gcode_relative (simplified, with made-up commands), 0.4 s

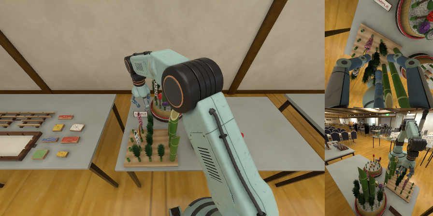R 551 226 309, -5 -4 -100, -16 -99 4, 44, tips 0 -30 146, 26 15 147, -26 15 147. Base. Camera 49 198 817, 67 -11 -73, -16 -99 0

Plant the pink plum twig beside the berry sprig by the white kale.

G91 G1 X-1.4 Y34.1 Z-30.5 A0.0 B0.0 C0.0 S44.2
